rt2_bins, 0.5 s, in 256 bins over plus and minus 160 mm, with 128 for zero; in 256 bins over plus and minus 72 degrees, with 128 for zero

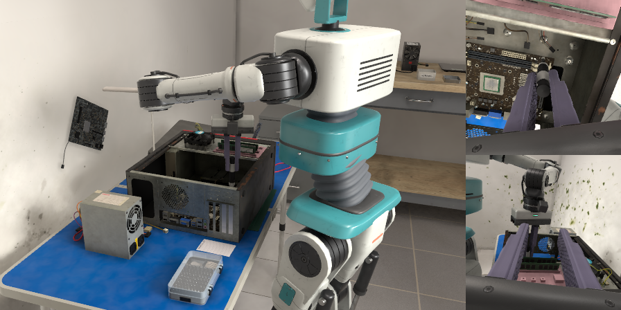R 448 -223 353, -23 97 1, 97 23 0, 42. L 348 55 160, 0 0 -100, -73 -68 0, 17. Base. Camera -555 1032 739, 63 -68 -38, -73 -68 1

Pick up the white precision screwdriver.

0 128 128 128 128 128 128 171 127 128 125 128 128 128 255 128 128 128
